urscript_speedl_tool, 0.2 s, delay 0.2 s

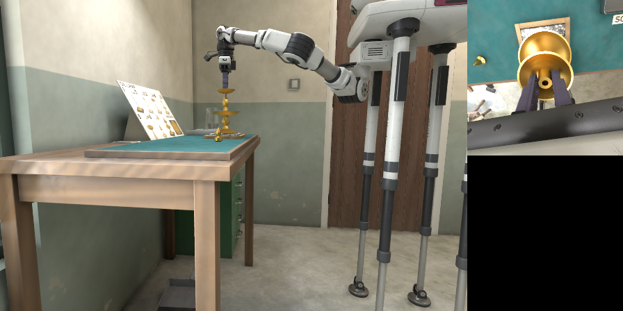R -36 -147 1225, 0 100 0, 4 0 100, 21. Base. Camera 894, 0 12 99, 100 0 0

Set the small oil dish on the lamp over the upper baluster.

speedl(in_tool([0.000, 0.000, 0.030, 0.00, 0.00, 0.00]), a=5)
rq_move(227)
set_base([0.000, 0.000, 0.00])
